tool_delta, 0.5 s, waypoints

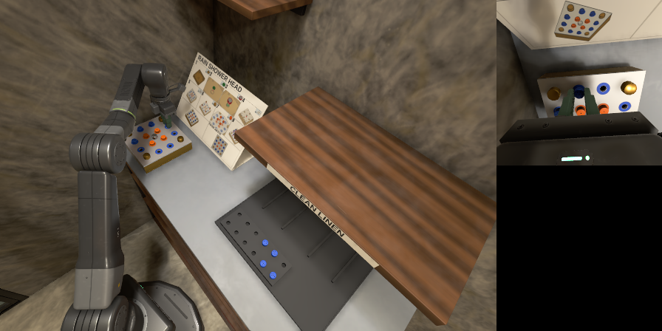R -270 733 756, 0 100 0, 67 0 -74, 19. Base. Camera 803, 8 79 60, 100 -10 0

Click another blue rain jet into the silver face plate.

R499500511500500500482 B500500500
